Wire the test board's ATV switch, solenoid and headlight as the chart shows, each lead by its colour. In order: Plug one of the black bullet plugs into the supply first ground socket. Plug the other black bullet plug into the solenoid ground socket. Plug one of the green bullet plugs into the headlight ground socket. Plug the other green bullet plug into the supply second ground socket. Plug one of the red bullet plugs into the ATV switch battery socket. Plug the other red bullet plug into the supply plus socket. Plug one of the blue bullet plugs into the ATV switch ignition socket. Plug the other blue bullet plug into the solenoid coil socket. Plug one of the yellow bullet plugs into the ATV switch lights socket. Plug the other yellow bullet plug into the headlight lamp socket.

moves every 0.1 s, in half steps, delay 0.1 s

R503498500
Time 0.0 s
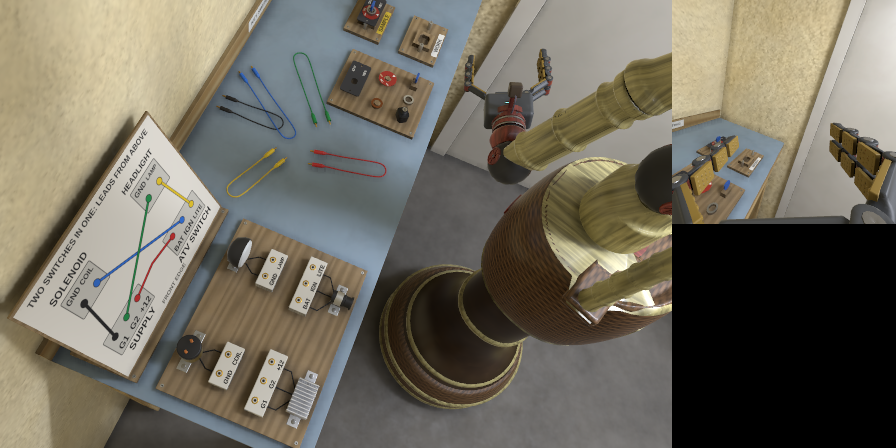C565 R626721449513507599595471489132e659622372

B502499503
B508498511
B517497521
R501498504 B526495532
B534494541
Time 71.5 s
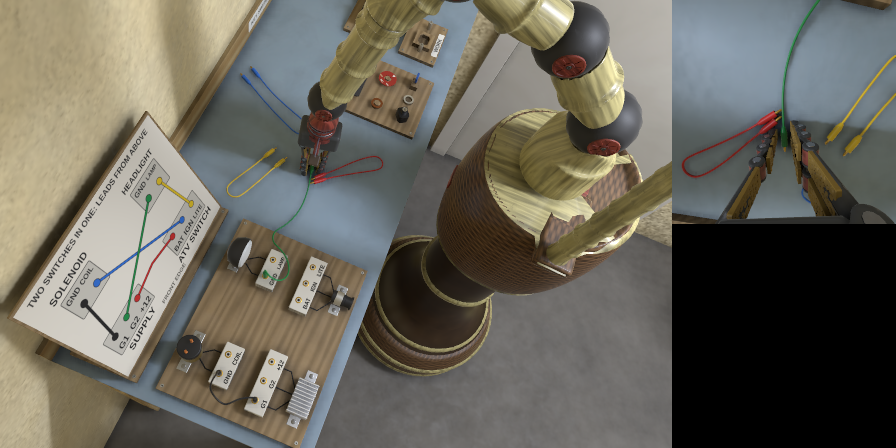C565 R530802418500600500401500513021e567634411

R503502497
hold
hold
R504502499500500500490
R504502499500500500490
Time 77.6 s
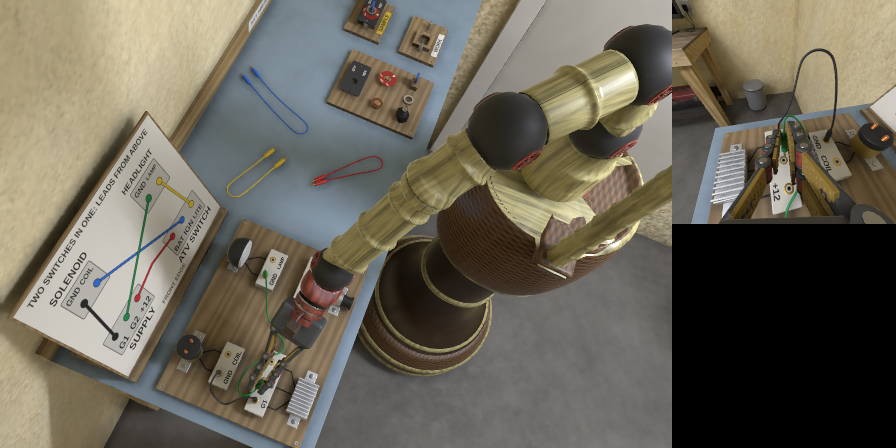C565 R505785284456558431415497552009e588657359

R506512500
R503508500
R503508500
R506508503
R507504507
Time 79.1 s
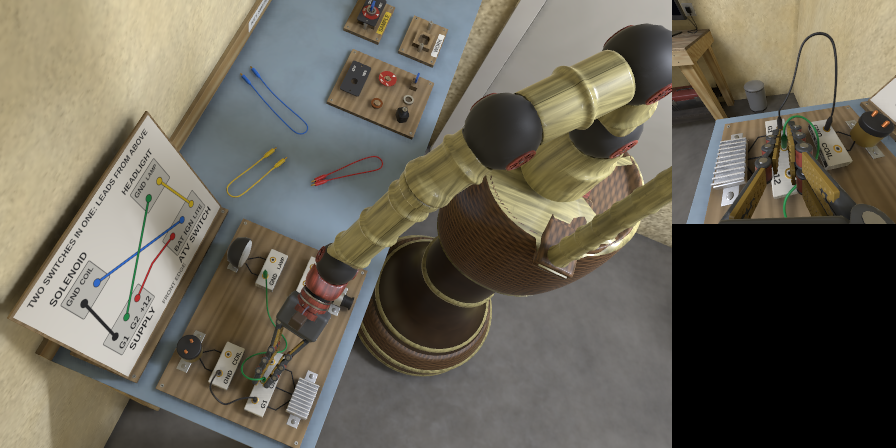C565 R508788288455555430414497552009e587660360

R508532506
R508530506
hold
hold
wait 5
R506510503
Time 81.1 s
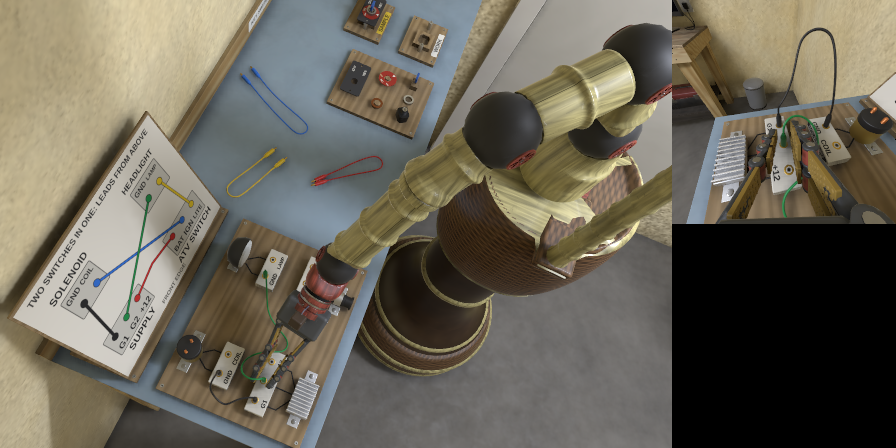C565 R508788290456557431415497552021e587659360

R541432563
R545416570504500496500
R544404566512498492500
R538392560522498488500
R533388557530496486500
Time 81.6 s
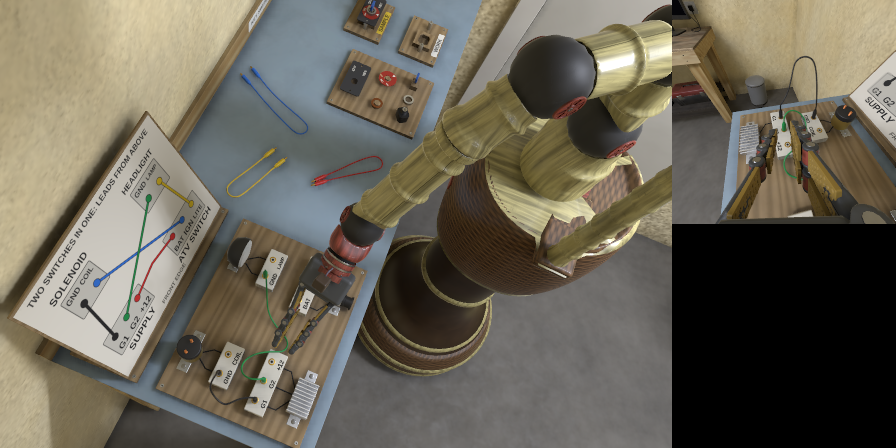C565 R518770305458562434415497552021e597640370

R527408565539490489500
R524434576544482492500
R520458587550472498500
R518478606555456507500
R519500621557440515500
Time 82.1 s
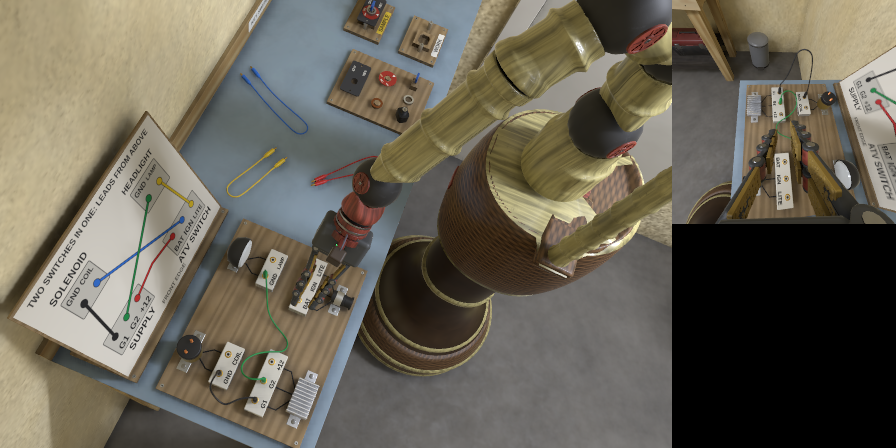C565 R525752323469584455408486536021e606612375

R521514630553426519500
R521518630547418522500
R521522627543414523500
R522524624540412523500
R520526620537410520500
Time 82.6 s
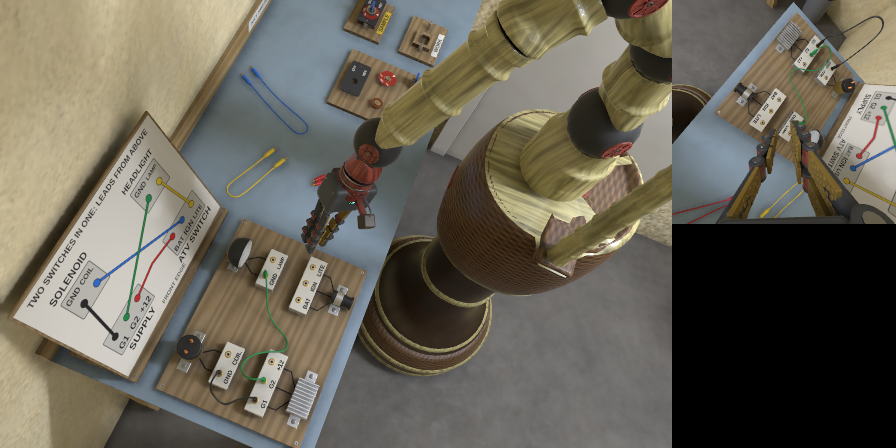C565 R530756354475593475413467464021e606605383

R519530621536408519500
R519536621536408516500
R520544620535408511500
R519556615535410506500
R518568611533414500500
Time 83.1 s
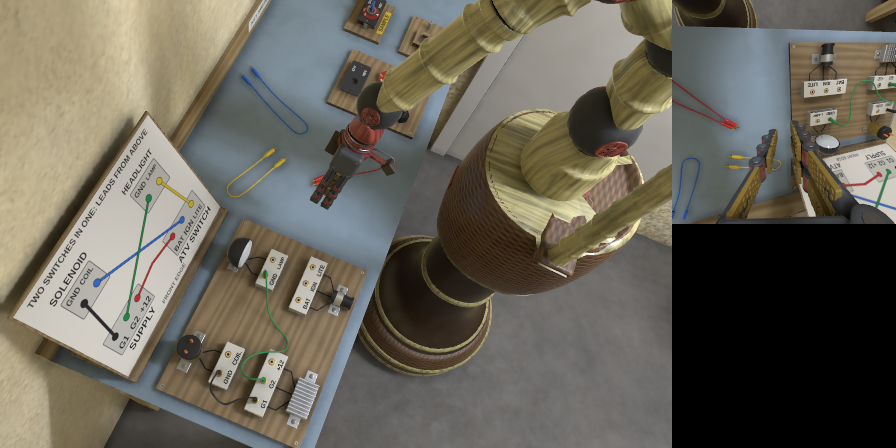C565 R534765384478596484471478407021e607610394

R517580604530422491500
R516588591526430487500
R515592573522444483500
R513582556516458482500
R510560537513472485500
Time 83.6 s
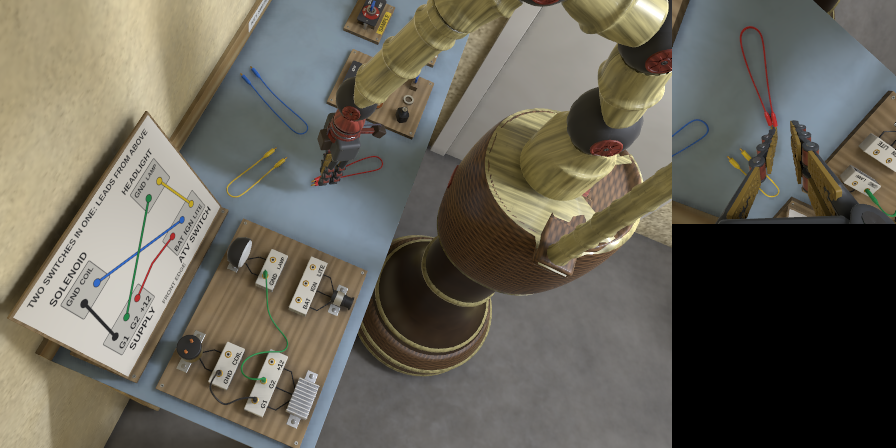C565 R538787406494600496529497404021e592623402

R506538521509484492500
R505516509504494496500
hold
R503498503
hold
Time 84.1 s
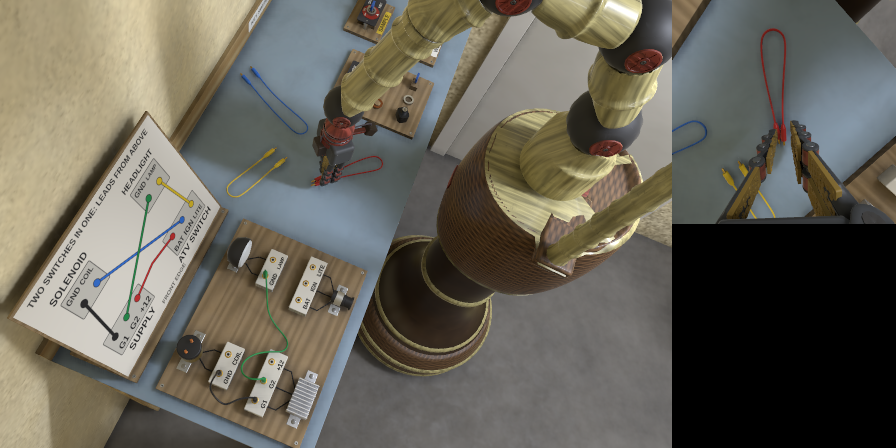C565 R539794410501600500538500408021e584630404

hold
hold
hold
hold
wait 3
R515498502500498500534
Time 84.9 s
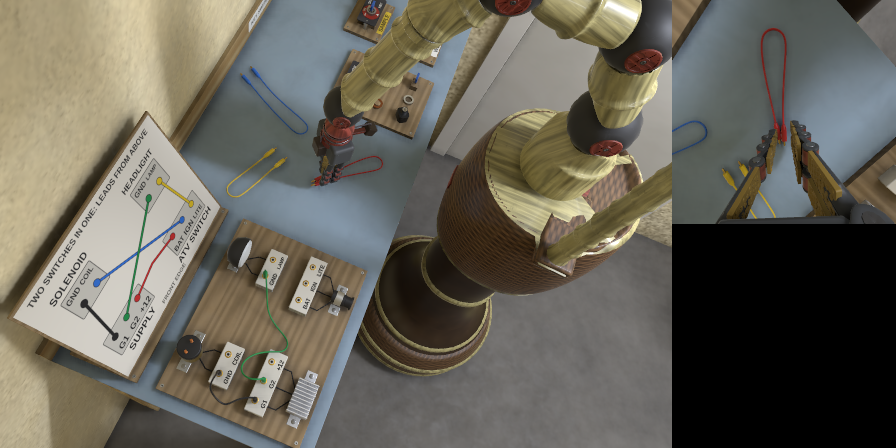C565 R538794410501600500538500408021e584630404

R531500501500496500500
R549502504500494500500
R558504504500494503500
R559504505500492503500
R555506504
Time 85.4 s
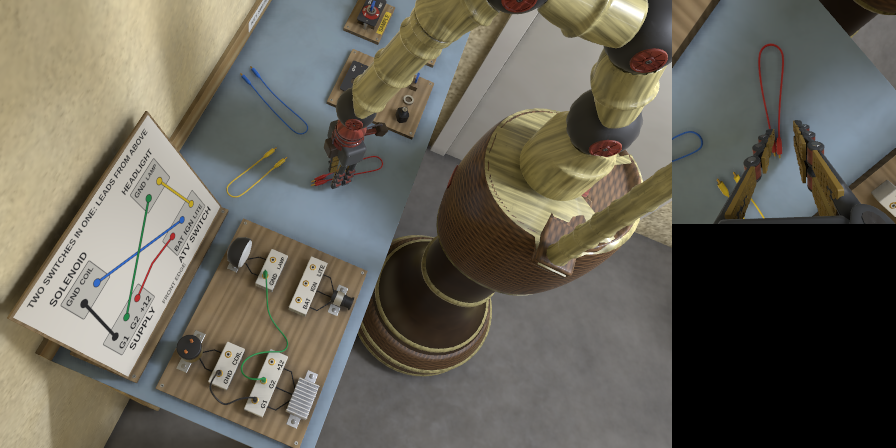C565 R546795410500600500541500409034e587629405

R541504503500494500500
R530504503
R517512501
R508520500
R503522500
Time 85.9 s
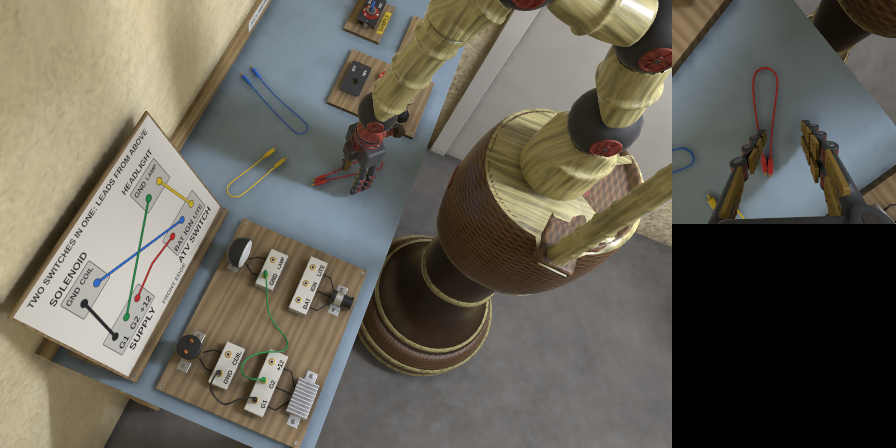C565 R556797411500600500545500411055e589629405

R501516501
R504510502
R503504503
R495500513
R483498523
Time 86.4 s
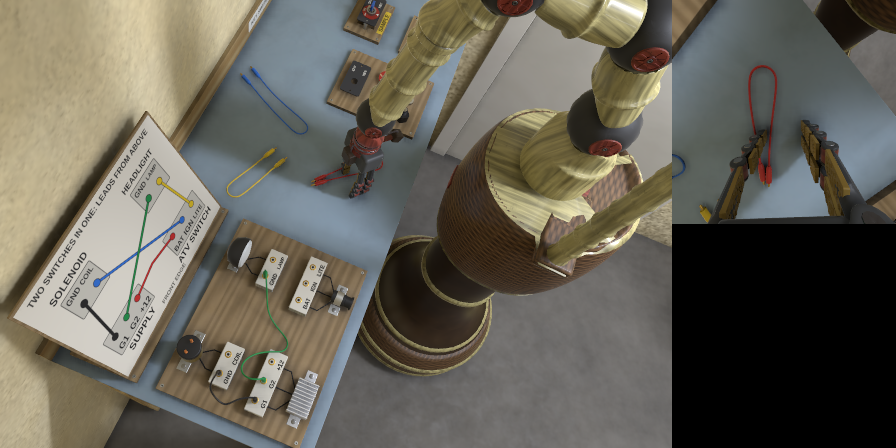C565 R556802411500600500545500411055e586632406

R475498529
R471498524
R464496508
R461496490
R457496480
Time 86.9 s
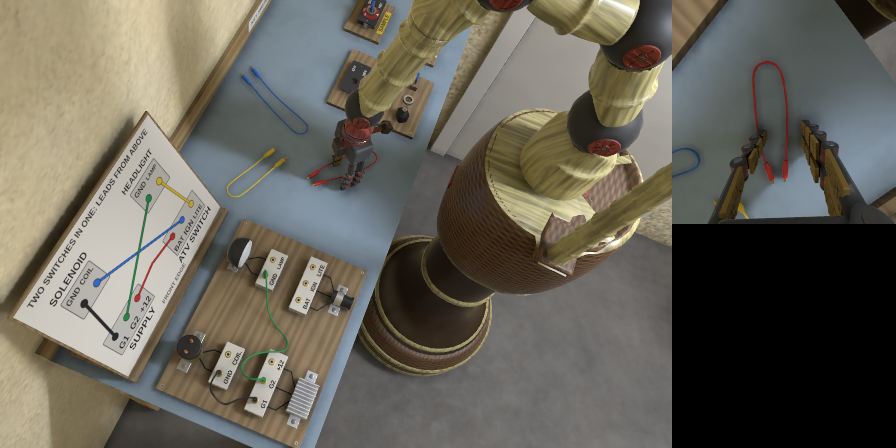C565 R549802416500600500545500411055e584634409

R460494480
R475484488
R492470497499500501466
R499456499499504501500
R497454494500508500500
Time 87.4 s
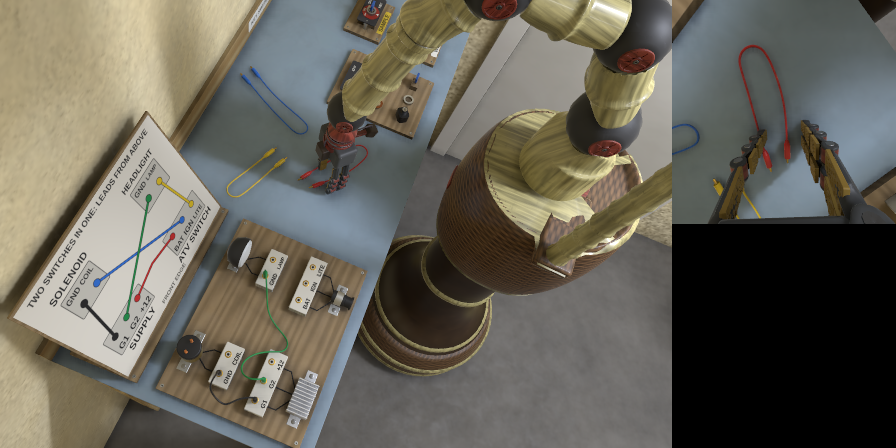C565 R541799412500600500545500411055e582634406

R495470491500508500500
R492490491500508500500
R495500494500506500500
hold
hold
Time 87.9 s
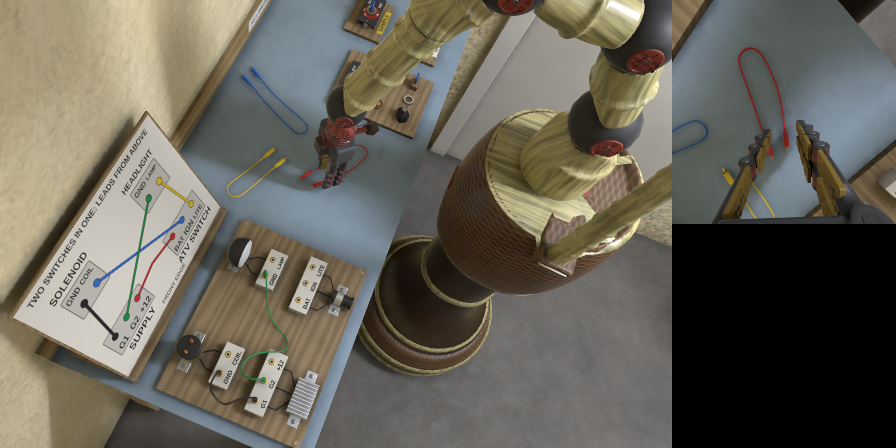C565 R539794410500600500539500408036e584630404

hold
hold
hold
R501498501
hold
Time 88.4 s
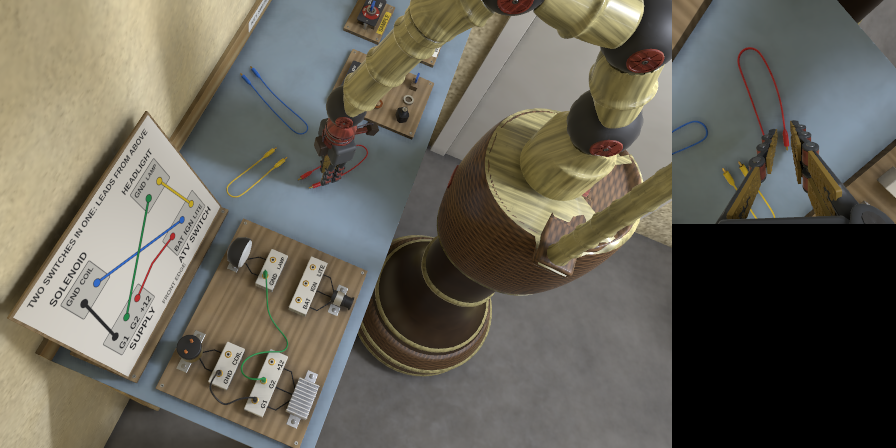C565 R539794410500600500539500408021e584630404

hold
hold
hold
hold
R504496502
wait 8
R497510497500496500500
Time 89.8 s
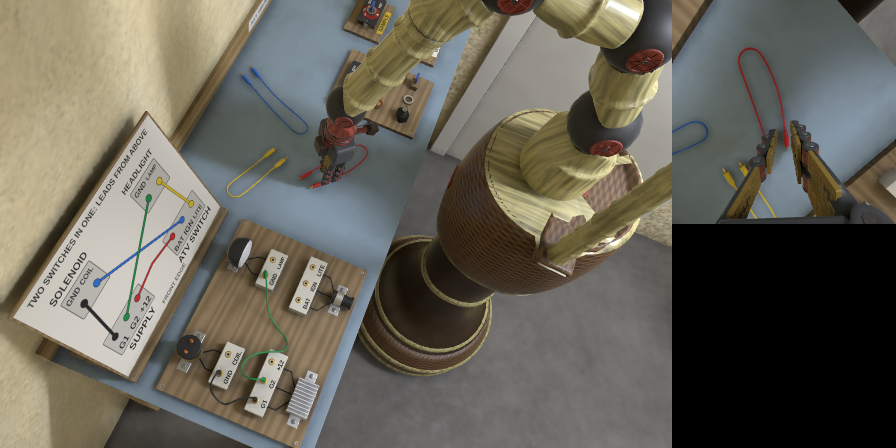C565 R539794410500600500539500408021e584630404

R493524493500492500500
R493534493500488500500
R494532497499488501500
R500524500
R504514502
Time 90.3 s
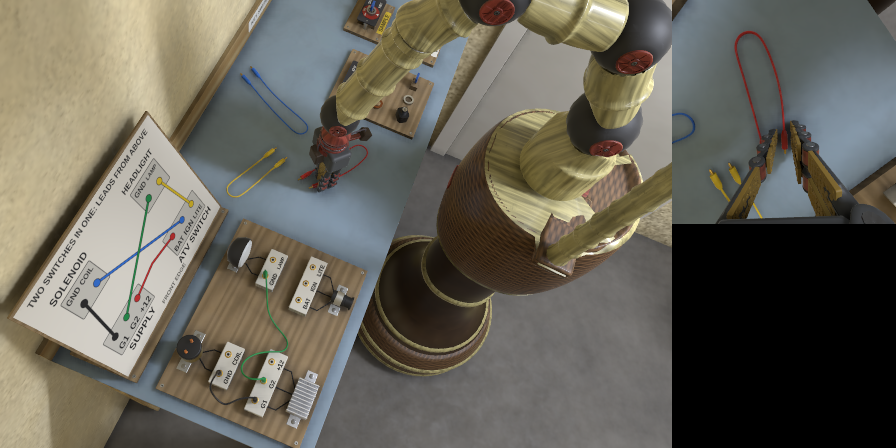C565 R537801409500600500546500411021e580635404

R504504502
hold
hold
R503502500500500500490
R503502500500500500490
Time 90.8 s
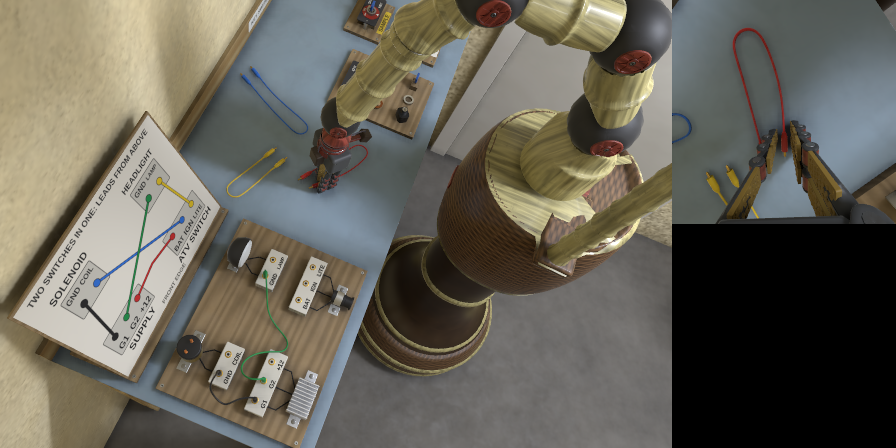C565 R537802409500600500546500411021e579637404

R503500500500500500490
hold
hold
R503500500500500500490
R501500501500500500486
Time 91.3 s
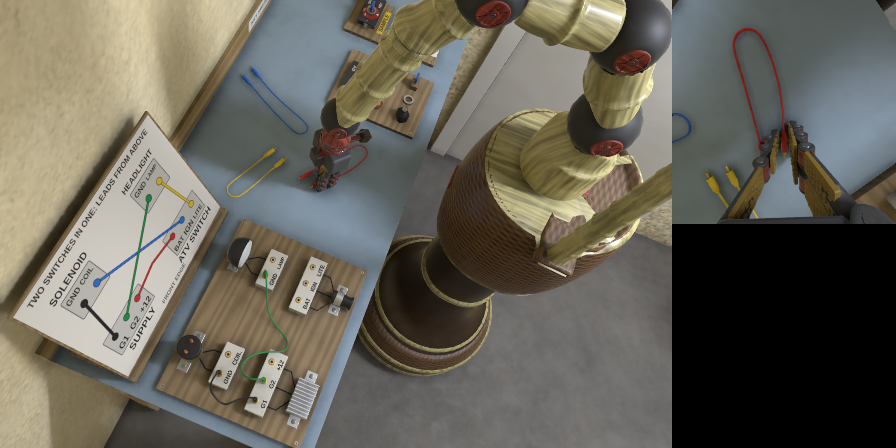C565 R537802409500600500546500411010e579637404

hold
hold
hold
hold
hold
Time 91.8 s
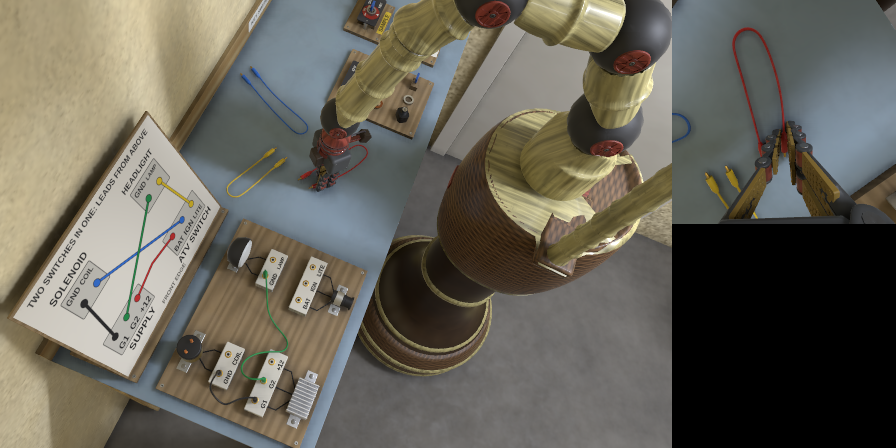C565 R537802409500600500546500411009e579637404

hold
hold
R503480500
R504458496501496501500
R512432475503476506500
R528418447507452510500
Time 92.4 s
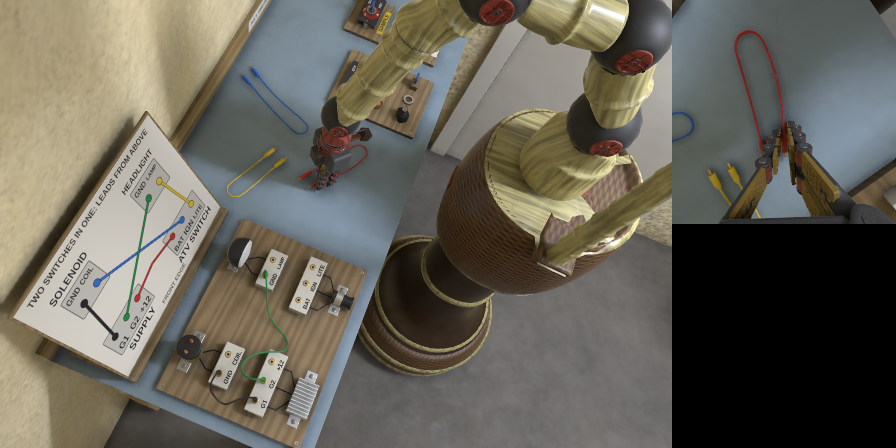C565 R537799409499600500547501412009e581634403

R536416418512430516500
R538426403516416521500
R533440402518414519500
R525448409519418518500
R517452409522420518500e583484454
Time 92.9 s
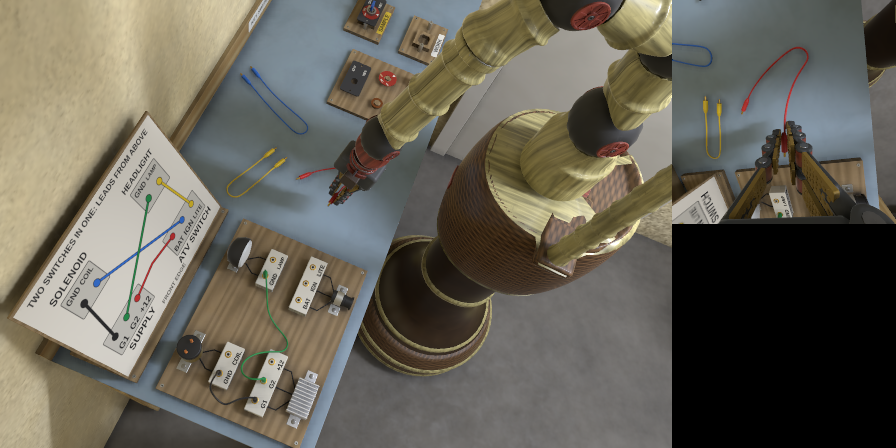C565 R544781389483598507587519454009e602619389

R513456404523418519500
R502464398527416521500
R490472395530416524500
R474484391534416528500
R459496391537418531500
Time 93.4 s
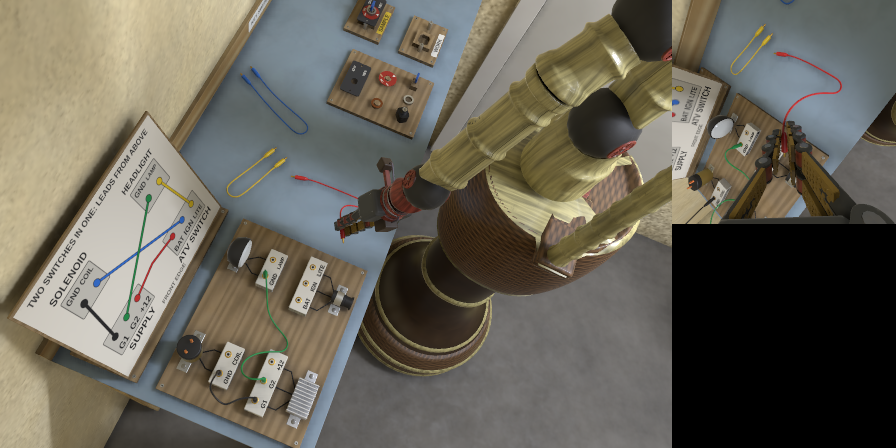C565 R545771364460591510589537527009e625620380

R444510394544424533500
R435522400552432533500e465576432
R437532417555448528500
R445536440553468522500
R454536461549480518500
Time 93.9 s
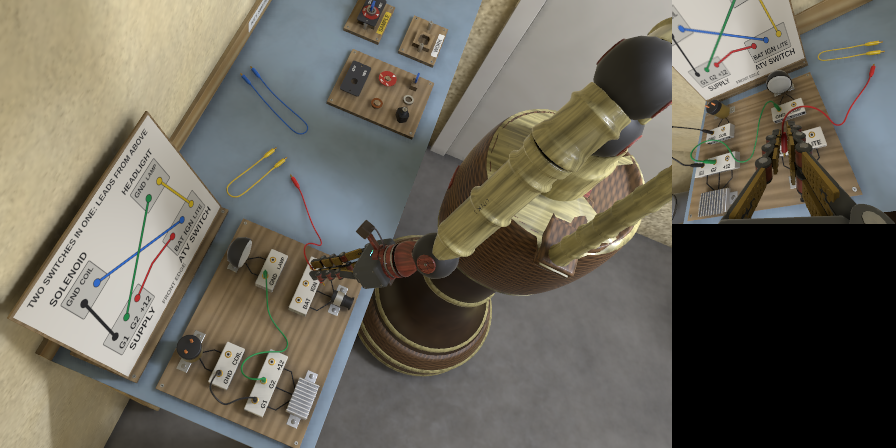C565 R531774338433573512545528585009e623637366

R466532477542490513500
R475528490536496510500
R483522499527500505500
R489514502517502504500
R494506503507502502500
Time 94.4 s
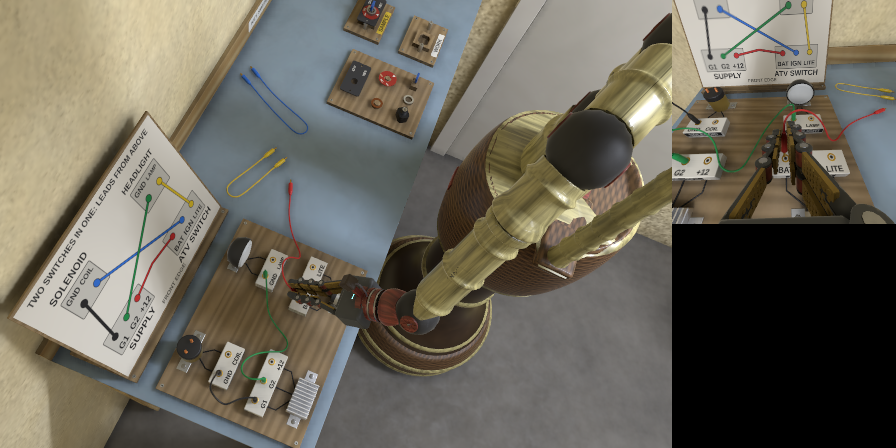C565 R522783331425559529536500593009e613652349

hold
hold
R504496502
hold
hold
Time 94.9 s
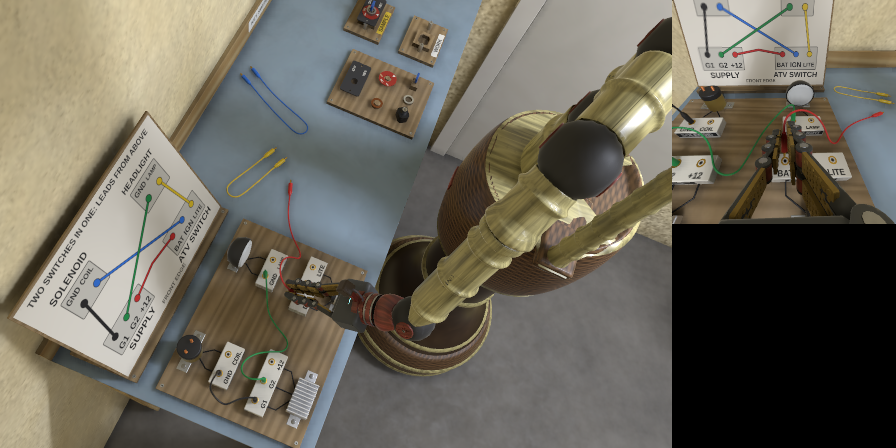C565 R521784331424557531536497593009e611654348

hold
hold
hold
hold
hold
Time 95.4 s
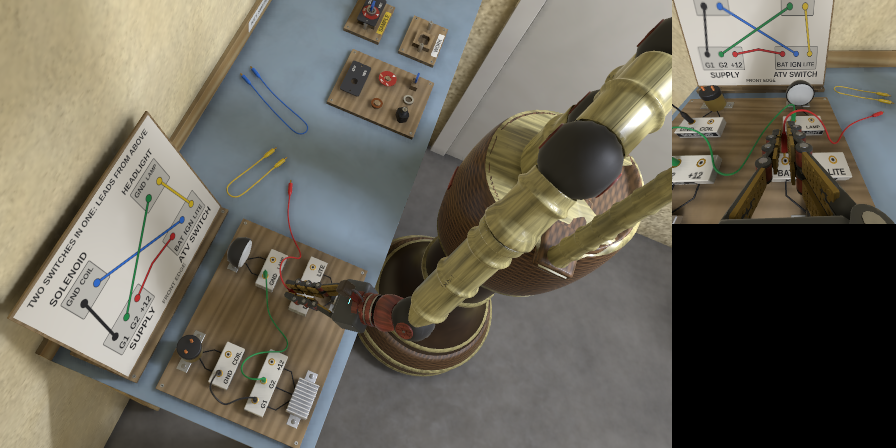C565 R521784331425558531536497593009e611654348

R503504503
R503512503
R503516503
R504510502
R504510502
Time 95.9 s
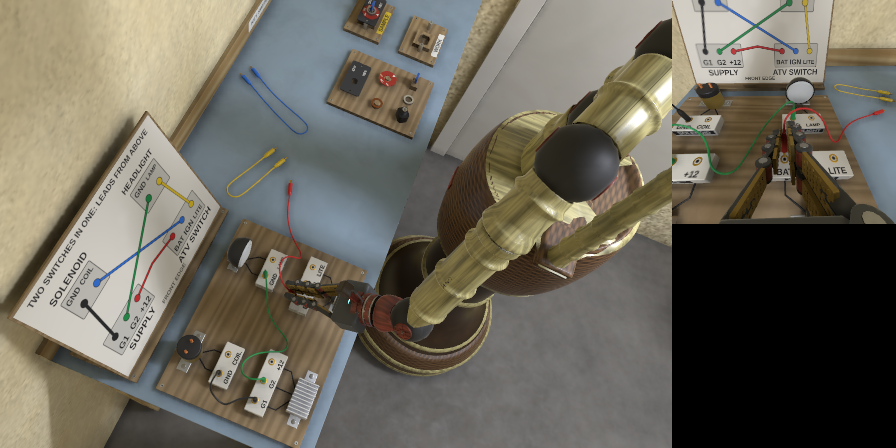C565 R521787331425558532536497593009e611656347

R507508502
R508506500
R511502498
R519500497
R524498494
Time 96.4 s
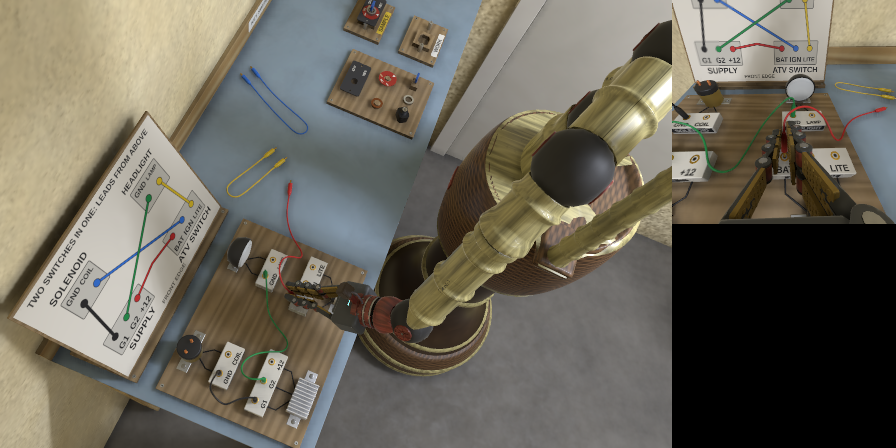C565 R522789331424557532537497593009e610658346

R529498493
R529500493
R523504495
R514508498
R508514500
